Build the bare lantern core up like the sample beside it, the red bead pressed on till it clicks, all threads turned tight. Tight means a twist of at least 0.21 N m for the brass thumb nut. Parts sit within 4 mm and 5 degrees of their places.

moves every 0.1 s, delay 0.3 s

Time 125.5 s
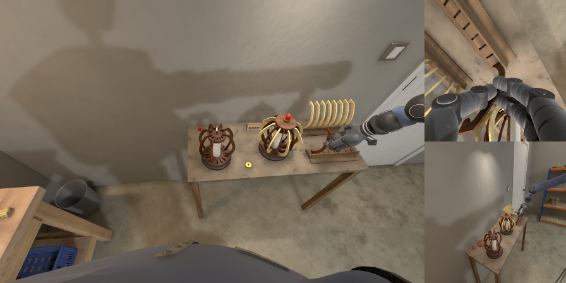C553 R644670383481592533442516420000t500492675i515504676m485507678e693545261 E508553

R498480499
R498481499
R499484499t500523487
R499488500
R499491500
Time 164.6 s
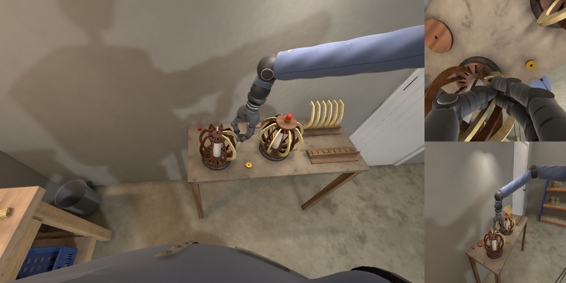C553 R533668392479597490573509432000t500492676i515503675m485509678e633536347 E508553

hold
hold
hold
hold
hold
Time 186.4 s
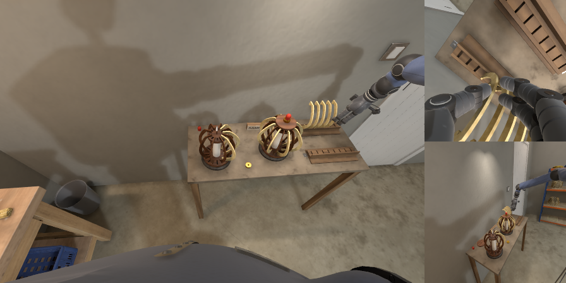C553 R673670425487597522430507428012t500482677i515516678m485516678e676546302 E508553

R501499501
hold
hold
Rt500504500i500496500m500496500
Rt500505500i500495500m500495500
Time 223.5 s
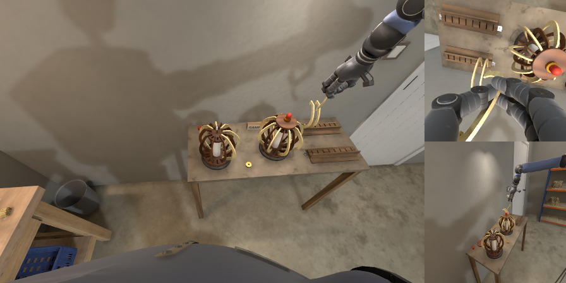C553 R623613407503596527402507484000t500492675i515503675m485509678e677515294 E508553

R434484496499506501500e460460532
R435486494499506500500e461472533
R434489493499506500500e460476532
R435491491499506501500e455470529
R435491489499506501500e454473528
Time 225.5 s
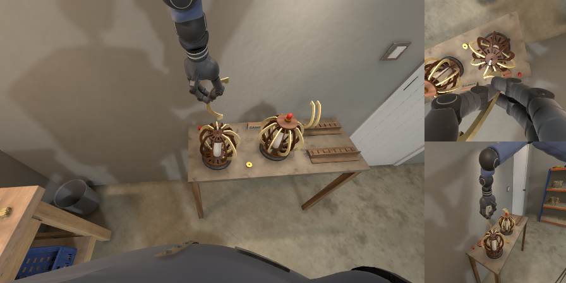C553 R494602385515597519407508536000t500492675i515503675m485509678e577474349 E508553

R479555497500510501500e471544521
R488560500500510501500e478547521
R499562503501510501500e488550520
R506561505501510501500e495549518
R512556506501508501500e500543514
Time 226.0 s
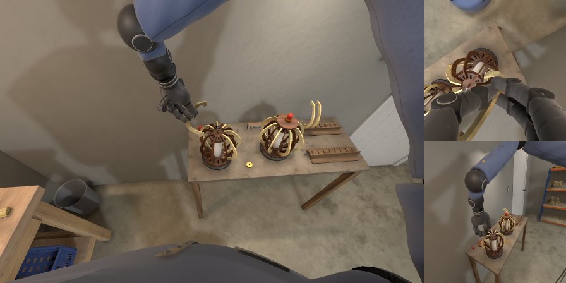C553 R474625381518597515415508552000t500492675i515503675m485509678e552486357 E508553

R515547506501506500500e505539512
R514534503501504500500e511534510
R511521502501503501500e515528508
R507510501e510515504
R503502500500500500500
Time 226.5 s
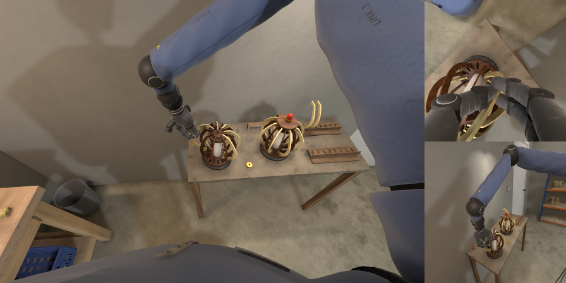C553 R477655383520597512424508565000t500492675i515503675m485509678e548509365 E508553

hold
Rt500508497m500485493
hold
hold
R499500499
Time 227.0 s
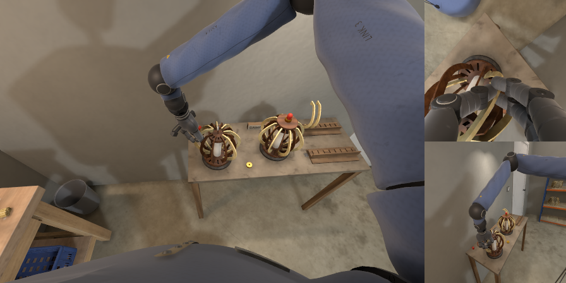C553 R480661384519597512426507567000t500492675i515503675m485509678e551515367 E508553

R500500499
R500500499
hold
hold
hold
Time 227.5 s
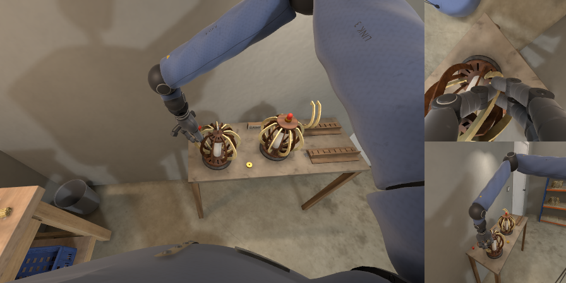C553 R480661384519597512426507567000t500492675i515503675m485509678e551516367 E508553

R498499499500501500500
R497500500501502500500
R497502500501502500500
R498503499
R499504499
R500504499
R499503500
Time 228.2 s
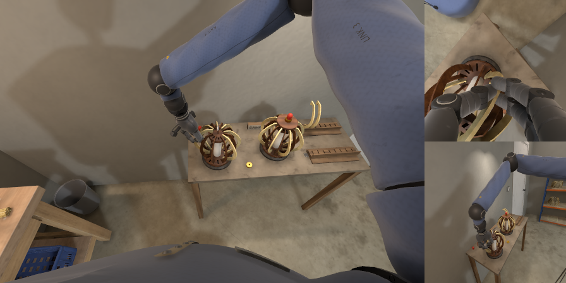C553 R480662384520597512427506568000t500492675i515503675m485509678e551516367 E508553

R498502501499501499500
R498502501498501499500
R499503501
R500503500
R499504499
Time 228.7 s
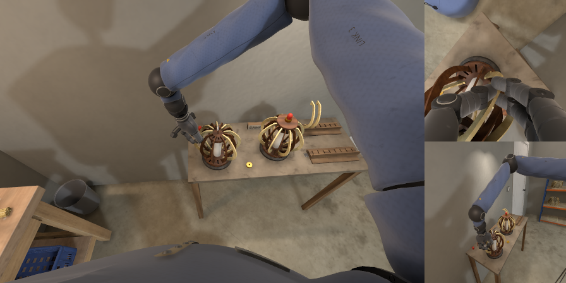C553 R479664385520597511428507569000t500492675i515503675m485509678e550518368 E508553

R499504498
R499503498
hold
hold
hold
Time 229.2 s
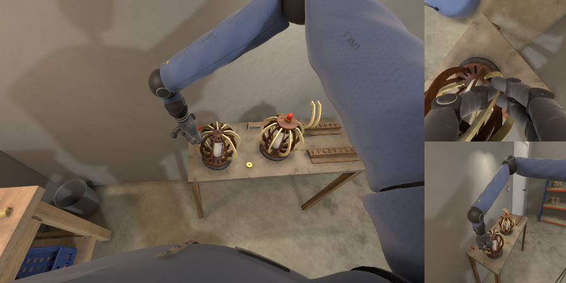C553 R479667385520597510428508569000t500492675i515503675m485509678e549521368 E508553

Rt500504498i500498499m500491496
Rt500501500i500499500m500499500
R499499500t500499500i500501500m500501500
Rt500497500i500503500m500503500
Rt500496500i500504500m500503499
Ri500504500
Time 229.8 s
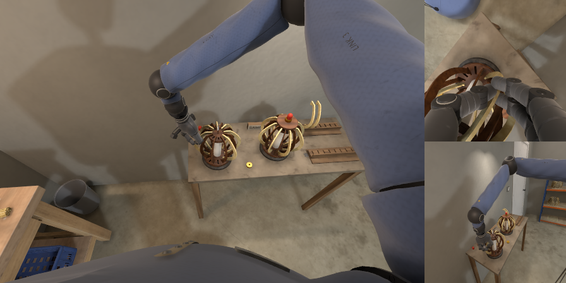C553 R479667385520597510428508569000t500491676i515503676m485510678e549521368 E508553

Rt500498500m500502500
Ri500504501
Rt500498501i500505502
Ri500505502m500501500
Ri500504502
Rt500499500i500503501
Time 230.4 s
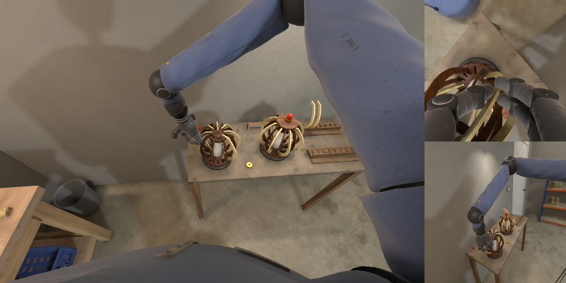C553 R479667385520597510428508569002t500486676i515509676m485513678e549521368 E508553

R496497499t500499500
R488494499
R482490498i500501500
R480488497500499500500e483493497
R487484497500498500500e490489497
R499477498500496500500
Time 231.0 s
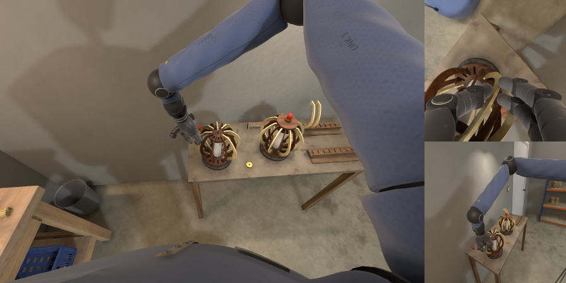C553 R477666385520597510428508569007t500484676i515514678m485514678e548521368 E508553

R515469498500493500500
R530462498500490500500
R541459498500488500500e544462491
R549459499500487500500e552462488
R553463500500486499500e556464485
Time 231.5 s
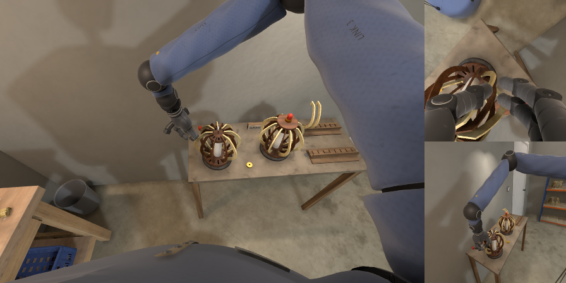C553 R475657385520597511424508565008t500484676i515514678m485514678e548513366 E508553

R557468502500486499500e560469483
R559473504500486499500e562475481
R561478505500486499500e565480479
R561482506500486499500e565485477
R562485507500486500500e565488474
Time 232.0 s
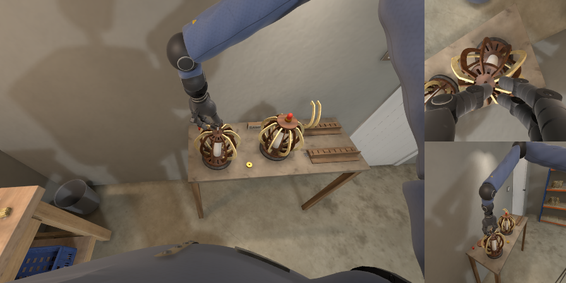C553 R500637385516597517411507545008t500484676i515514678m485514678e574493359 E508553

R562488508500486500500t500499500i500501500m500501500e566492471
R563490509500486499500e565496469
R563491509500486499500e563500467
R562491509501486499500e562502464
R563493509501486500500m500501500e560505461
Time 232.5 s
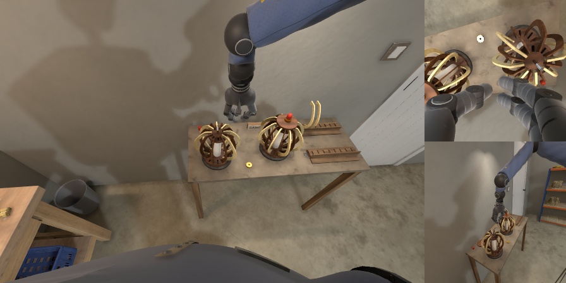C553 R532629389511597521402507520008t500484676i515515678m485514678e608484346 E508553

R563495509501486500500e557508460
R563496510501486500500e554510459
R563498510501486499500e550514460
R563501511501486499500t500499500i500501500e546516461
R562505512501485500500e541518464
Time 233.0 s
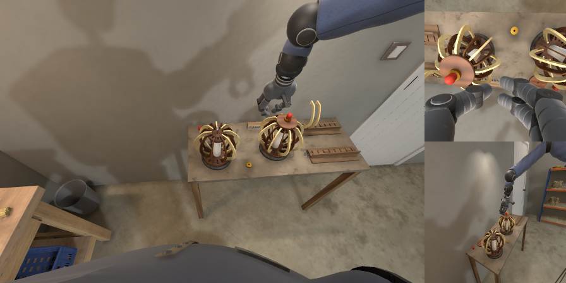C553 R565625394505597524400507494010t500483676i515515678m485515678e639485326 E508553

R561509512501485500500e538523467
R559514513501486499500e541541470
R556520513501486499500e540553474
R555526514500486500500
R553530515501486500500
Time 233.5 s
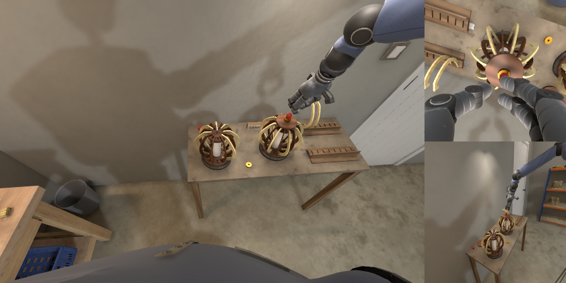C553 R598627400498597525405507468011t500483676i515516678m485516678e662493306 E508553

R549534516501486500500
R547537516501487499500e505523502
R546539517501487499500e500521509
R542539517501488499500e500527511
R535536518501490500500e503539509
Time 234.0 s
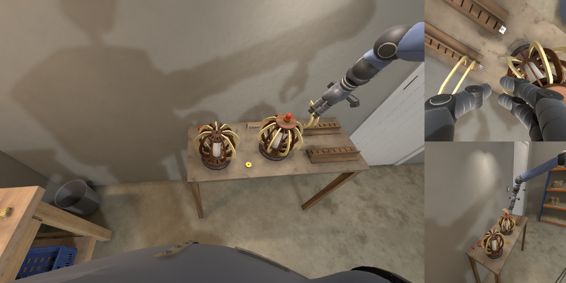C553 R626642408491597524417506445011t500482676i515516678m485516678e674512297 E508553

R526531516501492500500e503546509
R515523513501495499500e501539508
R505513510e499526507
R499504505
R498499501
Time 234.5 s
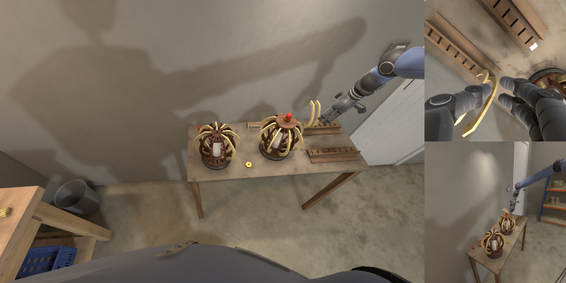C553 R647662417486597521430506429011t500482676i515516678m485516678e675528302 E508553

hold
hold
hold
hold
hold
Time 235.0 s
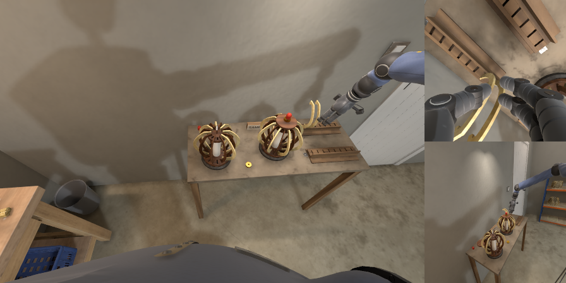C553 R649666420487597522431507428011t500482676i515516678m485516678e675533303 E508553

R498497499
hold
hold
hold
R498504503e499514504
R497509507500500501500e498521507
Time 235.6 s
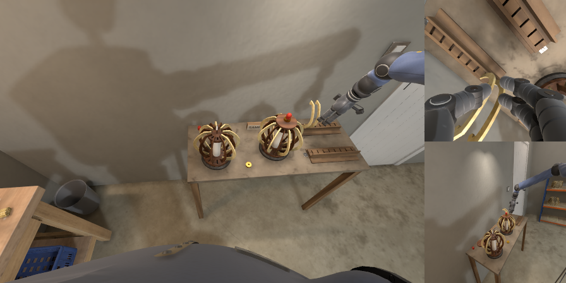C553 R649666420487597522431507428011t500482676i515516678m485516678e675533303 E508553

R498510509e496519509
R499506510e494510511
R499503508
R499500506
R499501503
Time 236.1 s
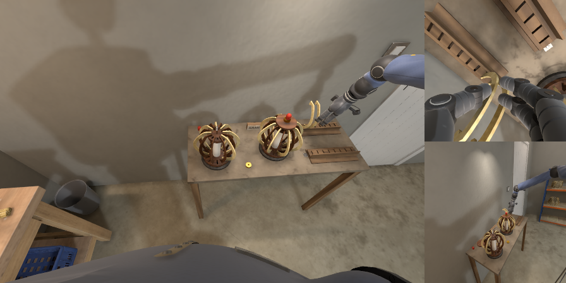C553 R648669424486596522431506428011t500482676i515516678m485516678e674538305 E508553

R500499501
hold
hold
Rt500505500i500495500m500496500
hold
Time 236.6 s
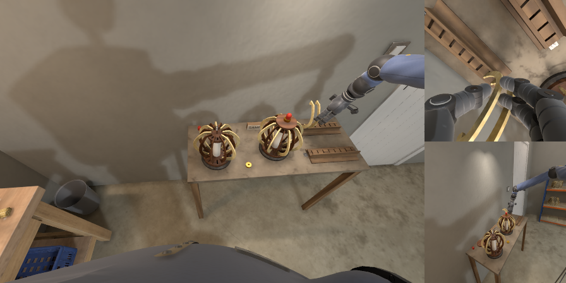C553 R649671426486596522431506428011t500482676i515516678m485516678e672540308 E508553

Rt500505500i500495500m500496500
Rt500505500i500495500m500495500
Rt500505500i500495500
Rm500495500
Rt500510495i500493496m500492496
Rt500520488i500486492m500483491
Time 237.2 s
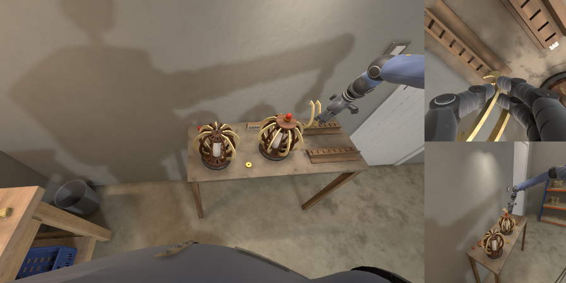C553 R649671426486596522431506428000t500488677i515511678m485511678e672540308 E508553

Rt500528483i500480489m500476487
Rt500525485
R499497499m500476488
R499494499
R499490499
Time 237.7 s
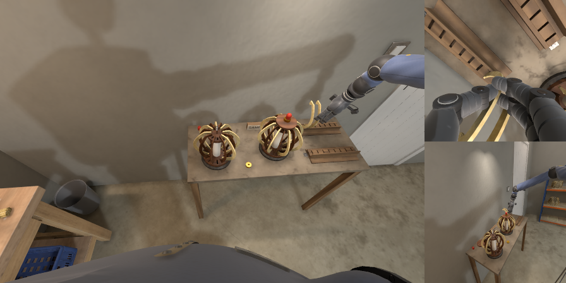C553 R649671426486596522431506428000t500494675i515503675m485510678e672540308 E508553

R499486499
R499483498
R499480498
R499480499
R499482499
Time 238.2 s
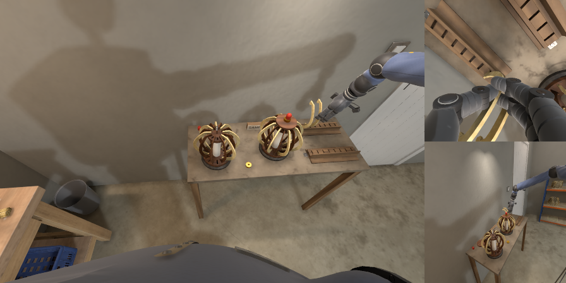C553 R649668426486596522431506428000t500494675i515502675m485510678e673539307 E508553

R499486499
R500490499m500475487
R500494499
R499496499
hold
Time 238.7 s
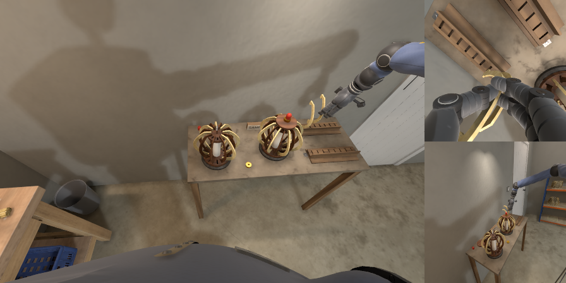C553 R649660426486596522431506428000t500494675i515502675m485510678e674535305 E508553

hold
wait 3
R499498498
hold
hold
hold
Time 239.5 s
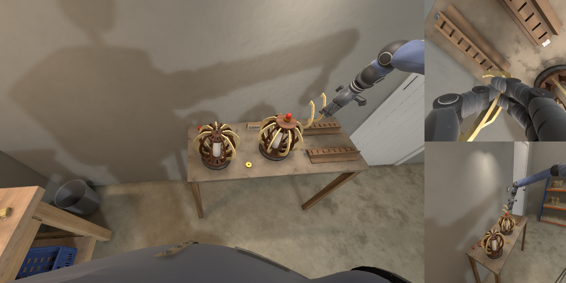C553 R649658426486596522431506428000t500494675i515502675m485510678e674534305 E508553

R499490496500502500500t500519490i500487494m500479490
R499480492500505500500t500516492i500490495m500481491
R498466485501509500500t500514493i500491496m500483492e508486484
R496457480500513500500t500513494i500492496m500484492e510483479
R491447476500516500500t500512495i500493497e511484476
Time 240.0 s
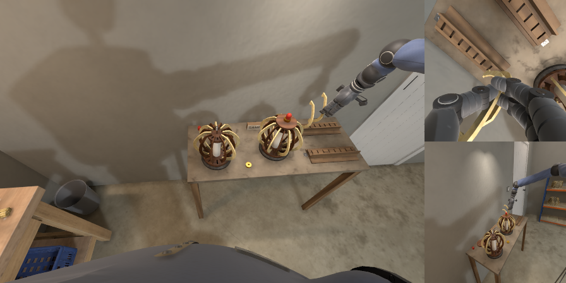C553 R650656425486596522429506430000t500494675i515502675m485510678e674534304 E508553

R484444476499517500500t500511495i500494497m500485493e509484478
R474444478499517500500t500511495e504482486
R465448481498515500500t500510495e498482497
R455454487498512500500i500495497m500486493e493480506
R447460492498510500500i500495498e488479515
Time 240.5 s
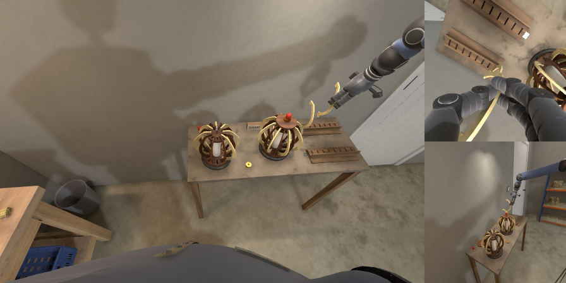C553 R645632415492596526414507450000t500493675i515503675m485510678e680525291 E508553

R441466495497507500500
R438472497497505500500t500509496m500486494
R437477497498504501500e478484530
R436480496498503501500e476482530
R435483493498503501500e471471529
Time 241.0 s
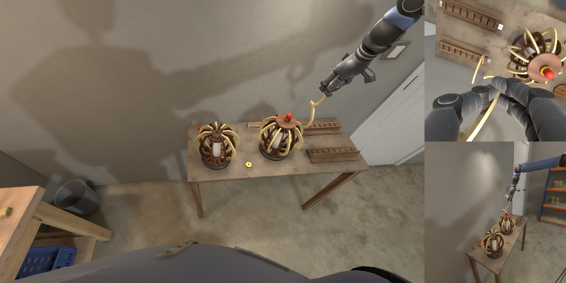C553 R621612409498597525406506467000t500493675i515503676m485510678e677514294 E508553

R434486490498503500500e470472529
R434488487498503500500e472480528
R436491484498503501500e473489527
R437494481498503501500e471484525
R438496478498504501500e466475523
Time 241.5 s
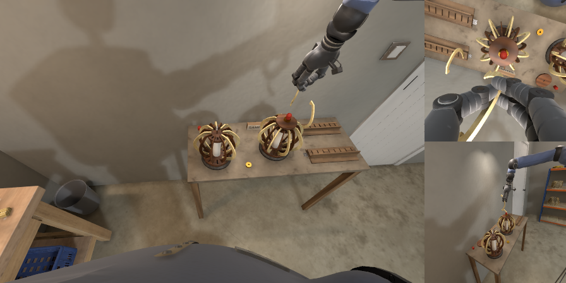C553 R589603406499597522404505473000t500493675i515503676m485510678e664501308 E508553

R438497476499504501500e465477523
R439499474499504501500e467487524
R440500473498503501500e468494525
R440502472498504501500e465495526
R440503472499504501500e463496526
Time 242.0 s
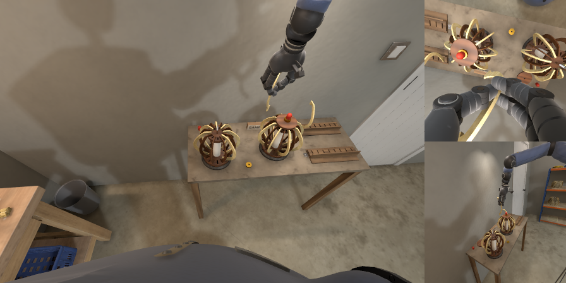C553 R557602396500598520402504480000t500493675i515503676m485510678e646490322 E508553

R440503472499504501500e460497526
R440503471498504501500e458498526
R440504471498504501500e454498526
R440505472499503501500e451499525
R441506473500503501500e449501523
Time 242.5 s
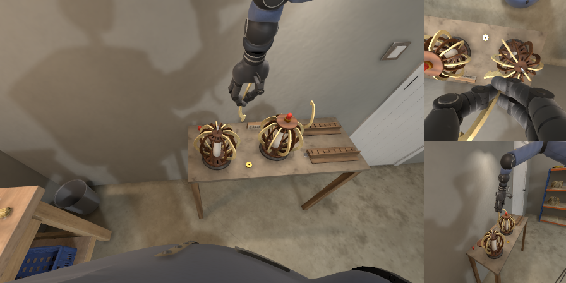C553 R526603382501598518401503487000t500493675i515503676m485510678e626485336 E508553

R444507476500503501500e450504521
R451509479499503500500e454506519
R463513485e465510516
R476517490500501501500e478514512
R489527494e489520512
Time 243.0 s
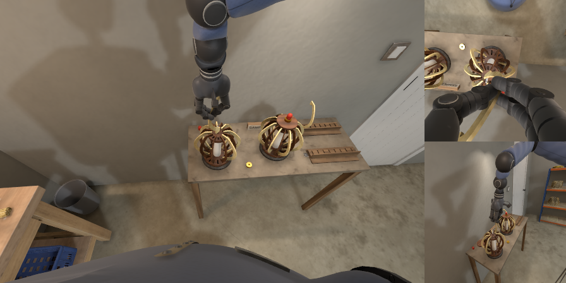C553 R497607369502598517400503494000t500493675i515503676m485510678e598483349 E508553

R496536497
R499548499
R499557499e492541517
R499562499501500499500
R499562500502500498500
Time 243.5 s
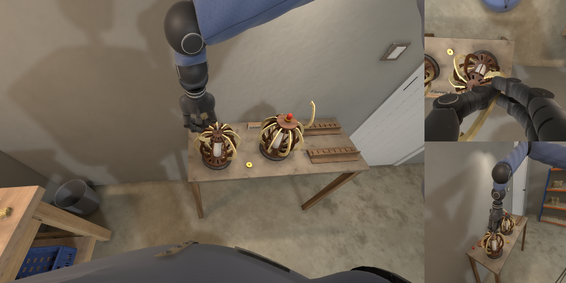C553 R489621366502599517400502495000t500493675i515503676m485510678e585491357 E508553

R501557500503500498500
R502548500504500498500t500508497m500485493e487536511
R503534501504500498500e488524507
R501523501503499498500e489514504
R500511500t500510496m500485493e496510502
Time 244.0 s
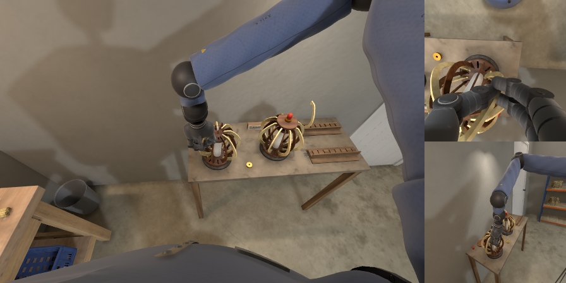C553 R490652366504598519400505496000t500493675i515503676m485510678e578513365 E508553

Re501506501
hold
R499499499
hold
hold
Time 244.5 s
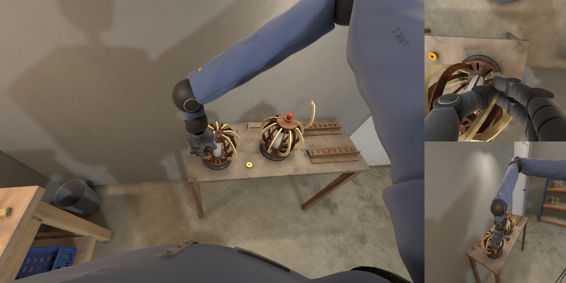C553 R491662367506597522400507495000t500492676i515503676m485509678e574521367 E508553

R497499499500502498500
R496499498499504497500
hold
hold
R499499500
hold
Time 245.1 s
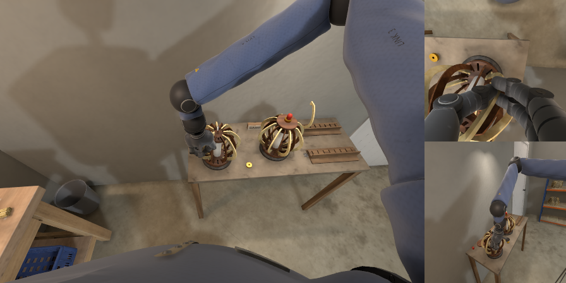C553 R490662366508597521400509498000t500492676i515503676m485509678e571521368 E508553

hold
R499501498
R499503498
R499504498
R499504499
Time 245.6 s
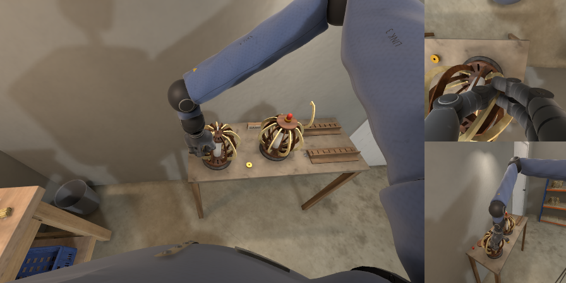C553 R490662367509597520400510499000t500492676i515503676m485509678e570521368 E508553

R499504499
R499504499
R499503500499500500500
hold
R498502500499500499500
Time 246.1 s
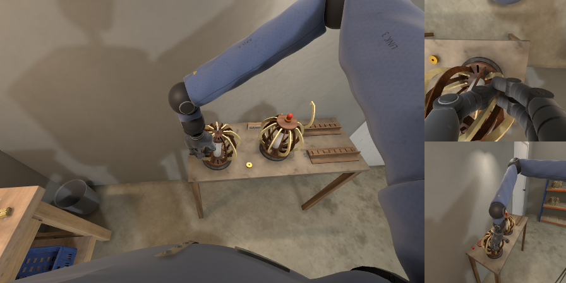C553 R490664366509597521400510499000t500492676i515503676m485509678e570523368 E508553

R498503500
R499504500
R499504499
R499503499
R499502499
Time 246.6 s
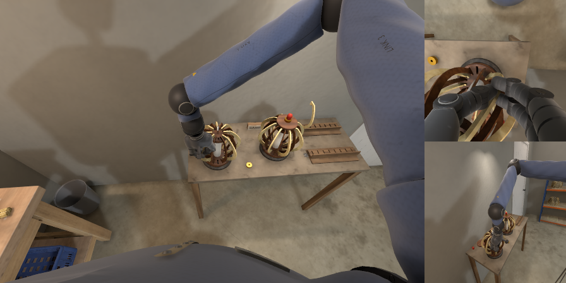C553 R490666367510598519401510498000t500492676i515503676m485509678e570525368 E508553

hold
hold
hold
hold
hold
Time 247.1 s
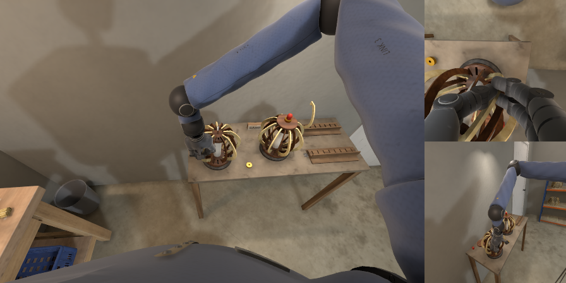C553 R490668367510598519401510498000t500492676i515503676m485509678e569526369 E508553

Rt500505498i500497499m500492497
Rt500499500i500499500m500499500
Rt500498500i500501500m500501500
Rt500497500i500503500m500503500
Rt500497500i500505500m500504500
Rt500495500i500507501m500505500
Rt500495500i500507501
Ri500506501m500501500
Ri500504501m500499500
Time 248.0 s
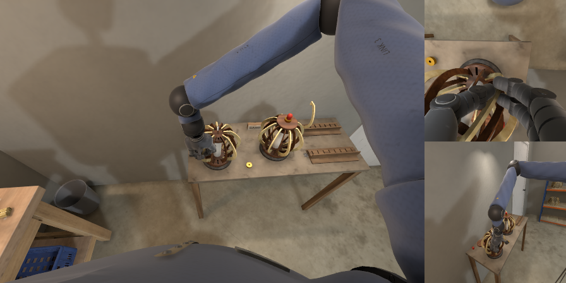C553 R490668367510598519401510498000t500488676i515506676m485513678e570526369 E508553

hold
hold
R498499500
Ri500501500
hold
R496497496e499498500
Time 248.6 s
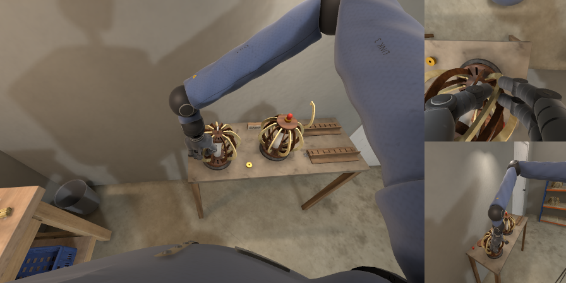C553 R490668367510598519401510498008t500484676i515513678m485515678e569526369 E508553

R491493491e494496500
R487490486e489494500
R485488483e487495500
R491487484500499500500e493493499
R503487487500498500500e506491498
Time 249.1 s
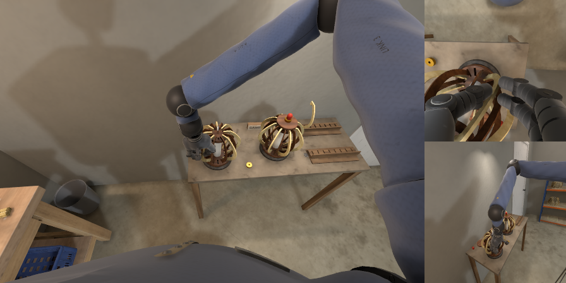C553 R488666365510598519401510498008t500484676i515514678m485515678e568525369 E508553

R520486492500496500500e523488496
R535484495500494500500e542486494
R547482500500493500500e556484490
R555482504500492500500e566483485
R558483508500492500500e573485480
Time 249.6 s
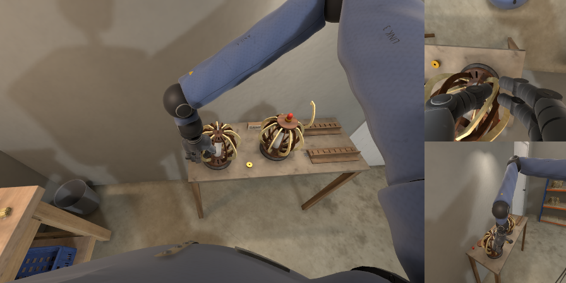C553 R491659359509598520401510494008t500484676i515514678m485515678e568519368 E508553

R559485510500492500500e576489476
R558487513500492500500e575491471
R558488515500492500500e575492466
R558488516501493500500e574495462
R558488517501493500500e573497458
